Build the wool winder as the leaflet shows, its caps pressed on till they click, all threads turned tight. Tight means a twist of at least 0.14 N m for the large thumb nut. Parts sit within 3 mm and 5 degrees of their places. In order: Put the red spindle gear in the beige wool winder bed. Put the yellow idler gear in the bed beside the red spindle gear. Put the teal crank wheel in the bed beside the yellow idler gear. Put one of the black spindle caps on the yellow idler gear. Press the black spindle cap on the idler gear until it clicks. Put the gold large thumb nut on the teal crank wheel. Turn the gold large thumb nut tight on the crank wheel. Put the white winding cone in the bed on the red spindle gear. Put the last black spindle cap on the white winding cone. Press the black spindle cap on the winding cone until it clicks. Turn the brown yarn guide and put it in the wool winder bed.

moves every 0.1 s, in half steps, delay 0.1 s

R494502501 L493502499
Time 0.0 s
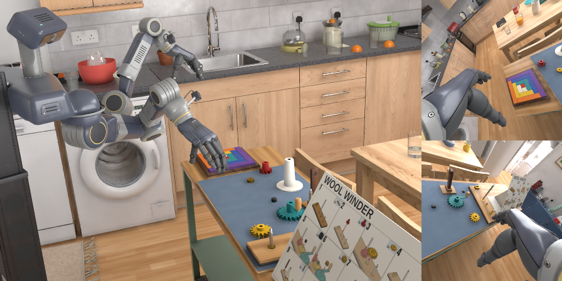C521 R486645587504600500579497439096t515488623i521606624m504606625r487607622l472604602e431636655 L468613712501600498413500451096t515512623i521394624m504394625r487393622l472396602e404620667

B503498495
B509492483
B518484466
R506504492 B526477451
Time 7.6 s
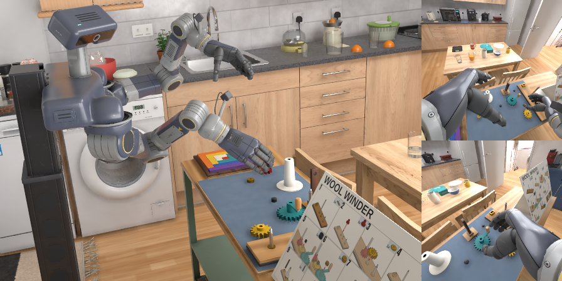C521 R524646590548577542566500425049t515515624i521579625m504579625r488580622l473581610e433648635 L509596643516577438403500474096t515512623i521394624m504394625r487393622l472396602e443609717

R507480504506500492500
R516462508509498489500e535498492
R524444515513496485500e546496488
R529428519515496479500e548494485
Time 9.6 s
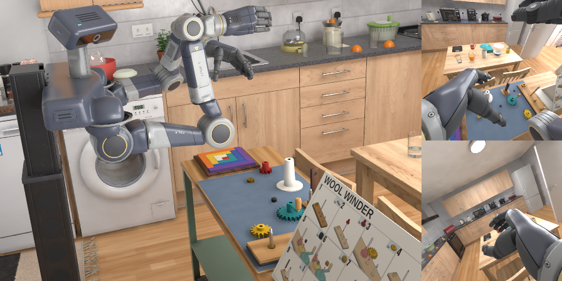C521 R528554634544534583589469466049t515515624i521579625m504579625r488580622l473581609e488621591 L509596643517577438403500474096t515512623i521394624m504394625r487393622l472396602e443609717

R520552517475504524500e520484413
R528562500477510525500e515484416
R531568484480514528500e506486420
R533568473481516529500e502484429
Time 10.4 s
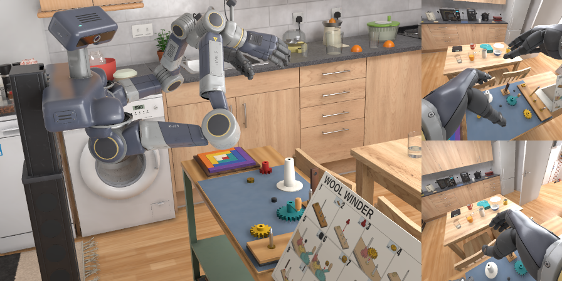C521 R541582626539570561588492453049t515515624i521579625m504579625r488580622l473581609e490610560 L510595643516577438403500474096t515512623i521394624m504394625r487393622l472396602e443609717

R515538463494516516500e495492481
R509528471495512512500e498494493
R504518480496508507500e500498503
R499508492
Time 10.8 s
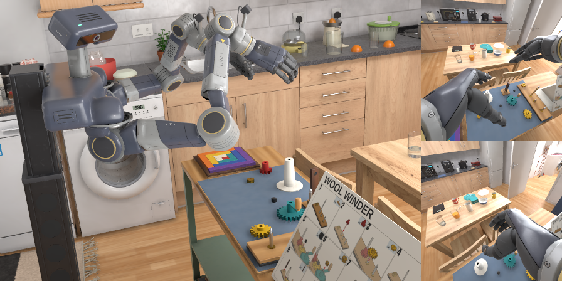C521 R545590618537576553582500443049t515515624i521579625m504579625r488580622l473581609e488606551 L509596643516577438403500474096t515512623i521394624m504394625r487393622l472396602e443609717

hold
hold
hold
R494500501
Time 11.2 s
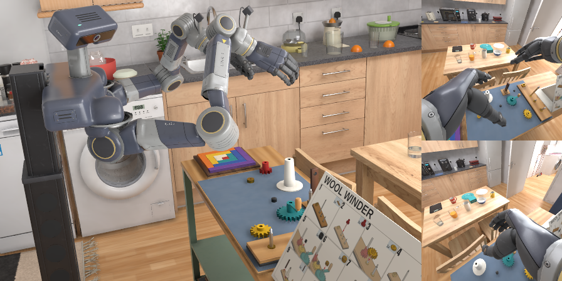C521 R546591618537577553582500443049t515515624i521579625m504579625r488580622l473581609e488606551 L509596643516577438403500474096t515512623i521394624m504394625r487393622l472396602e443609717

R493500499
R490500500
hold
R493500502
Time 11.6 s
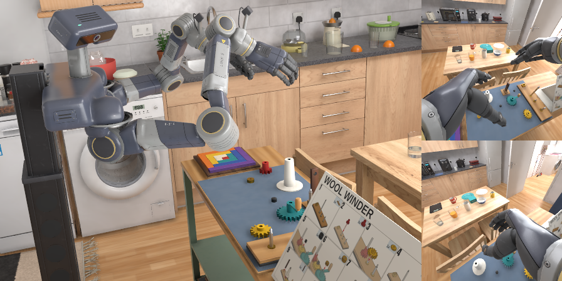C521 R545591617537577553582500443049t515515624i521579625m504579625r488580622l473581609e488606551 L509596643516577438403500474096t515512623i521394624m504394625r487393622l472396602e443609717

hold
hold
Rt500499500
Rt500495501i500505502m500502501r500497499
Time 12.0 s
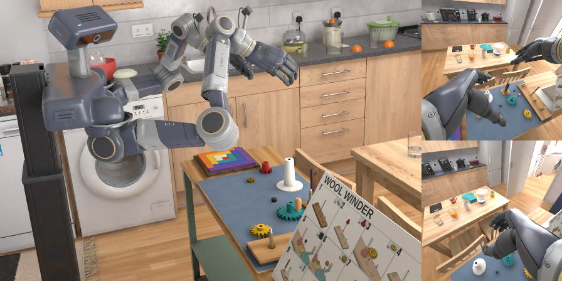C521 R545591618537577553582500443049t515515624i521579625m504579625r488580622l473581609e488607551 L509596643516577438403500474096t515512623i521394624m504394625r487393622l472396602e443609717

Rt500487501i501515502m501510501r500482492l501490499
Rt500481500i502519500m501520501r501467475l505468488
Rt500480498i502517498m502523499r502467457l507458466
Rt500484498i502510498m502517499r503480458l504471455
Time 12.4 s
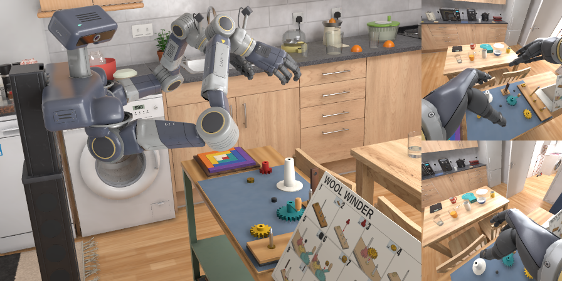C521 R545591618537577553582500443080t515500625i522596627m505594627r487552605l475558603e488607551 L509596643516577438403500474096t515512623i521394624m504394625r487393622l472396602e443609717

Ri501507498r502493474l502491464
Ri501504499r500499491l500500486
Ri500503499r500500494l501500495
R490500497t500505502i500491501m500495500l500500498
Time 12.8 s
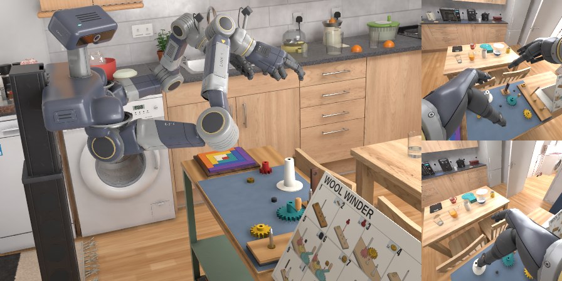C521 R545591618537577553582500443096t515488623i524606624m507606626r490540569l479538562e488607551 L509596643516577438403500474096t515512623i521394624m504394625r487393622l472396602e443609717

R473500488t500514501i500485501m500488499
R452502483t500516501i500486500e499506494
R426516486502500501500t500511500i500489500m500488500e492498472
R407530493i500488500m500487500e485488462
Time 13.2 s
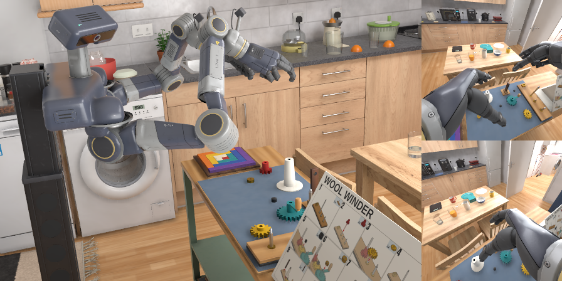C521 R538591615537576553582499443077t515500624i524590625m507595625r490540566l478539560e487607548 L510596643516577438403500474096t515512623i521394624m504394625r487393622l472396602e443609717

R403546508502502501500i500494500m500488500e486484470
R410558522t500502498i500495500m500494500e493490489
R421568533t500509499i500497500m500495500e502500507
R433574543t500501500i500499500m500499500e509504520
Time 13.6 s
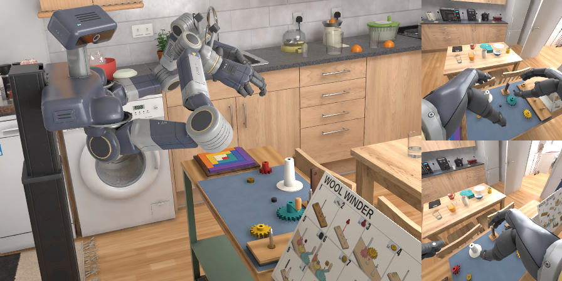C521 R518605618538576553581499441059t515507624i524580625m507582625r490540566l478539560e483602539 L509596643516577439403500474096t515512623i521394624m504394625r487393622l472396602e443609717

R447578552502500501500t500507500i500495500m500495500r500500499l501500499e517512540
R460582558i500499500m500498500r500501500
R475584562t500505500r500501500
R486584564499502502500t500503500i500499500m500498500e524540559
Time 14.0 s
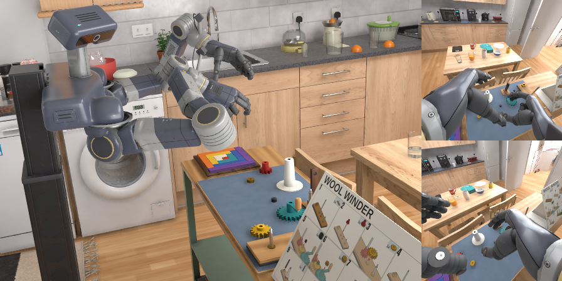C521 R510620629539576553581500441050t515513624i524578625m507579625r490540566l479539559e486603546 L509596643516577439403500474096t515512623i521394624m504394625r487393622l472396602e443609717

R499584564i500501500m500501500r500499500e520544555
R509582564502502501500m500501500l500500501e514544553
R515582564i500501500m500501500e511548550
R522580562501502498500e508550550
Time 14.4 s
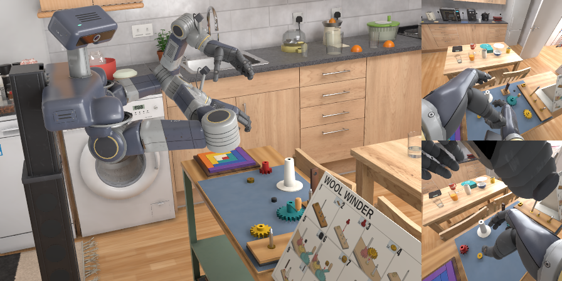C521 R512639643539576553580500440049t515514624i524579625m507579625r490540566l479539560e490610559 L509596643516577438403500474096t515512623i521394624m504394625r487393622l472396602e443609717

R527580561r500501500e503548547
R531578559e500546547
R535576558502502501500e497544547
R538576557e494544555
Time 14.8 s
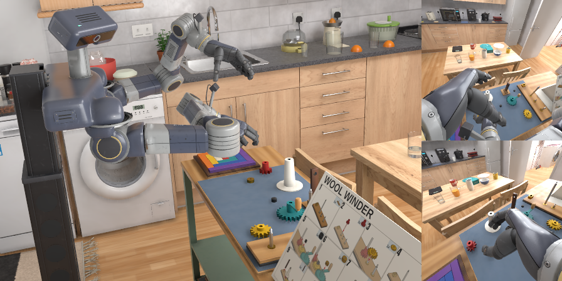C521 R519656657540575552580500439049t515515624i524579625m507579625r490540566l479539560e491619570 L509596643516577438403500474096t515512623i521394624m504394625r487393622l472396602e443609717

R540576556e491544555
R538570552e489540551
R529554537500502500500e489532545
R519538524e489526535
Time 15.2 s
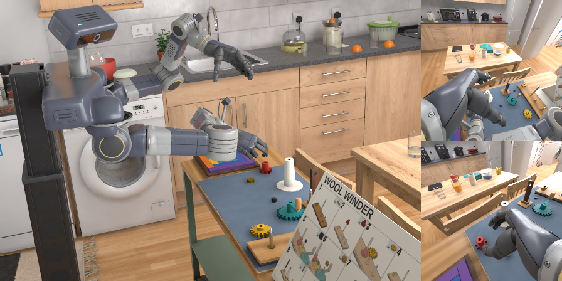C521 R528674670540575552579500439049t515515624i524579625m507579625r490540566l479539560e489628582 L509596643516577438403500474096t515512623i521394624m504394625r487393622l472396602e443609717

R510518513
R502508504
hold
R497502497
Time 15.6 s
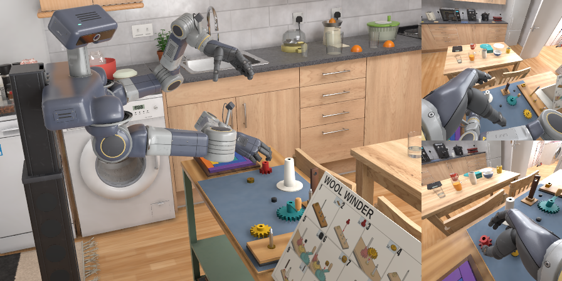C521 R530676672541575552579500438049t515515624i524579625m507579625r490540566l479539560e488629584 L509596643516577438403500474096t515512623i521394624m504394625r487393622l472396602e443609717

hold
hold
hold
hold
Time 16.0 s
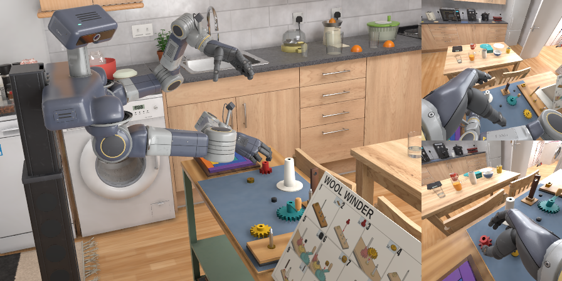C521 R530676672540575552579500438049t515515624i524579625m507579625r490540566l479539560e488629584 L509596643516577438403500474096t515512623i521394624m504394625r487393622l472396602e443609717

R497500497
hold
R497500497
hold
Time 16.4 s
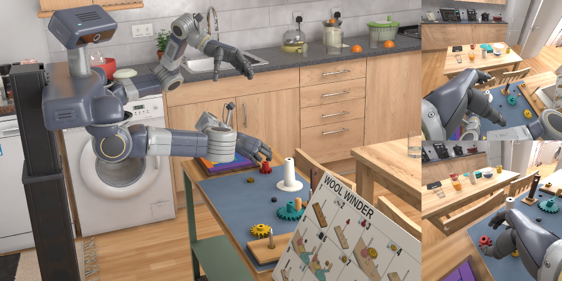C521 R530676672541575552579500438049t515515624i524579625m507579625r490540566l479539560e488629584 L509596643516577438403500474096t515512623i521394624m504394625r487393622l472396602e443609717

hold
R499514504501500498500t500502500i500498500m500499500
R504530511t500505500i500495500m500495500
R507538514i500495500
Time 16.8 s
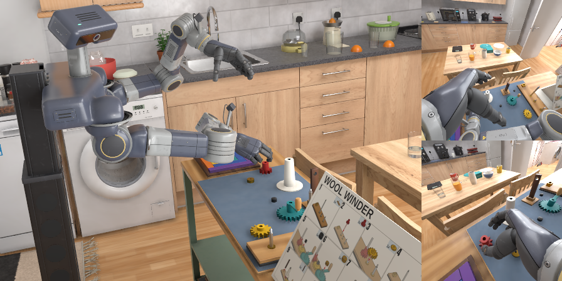C521 R531678673541575552579500438048t515515624i524578625m507578625r490540566l479539560e488630584 L509596643516577438403500474096t515512623i521394624m504394625r487393622l472396602e443609717

R505538512t500505500i500495500m500495500
R505532509t500504500i500495500m500495500e489518530
R504526508t500504500i500495500m500495500e490512528
R501516506t500504500i500495500m500495500
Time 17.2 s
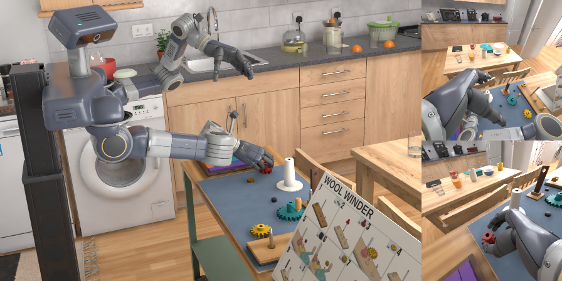C521 R534686676541575552579500438034t515522624i524570625m507571625r490540566l479539560e487634589 L509596643517577438403500474096t515512623i521394624m504394625r487393622l472396602e443609717

R499508502t500504500i500495500m500495500
Rt500504500i500495500m500495500
R494502498t500505500i500495500m500495500
R494502498t500505500i500495500m500495500
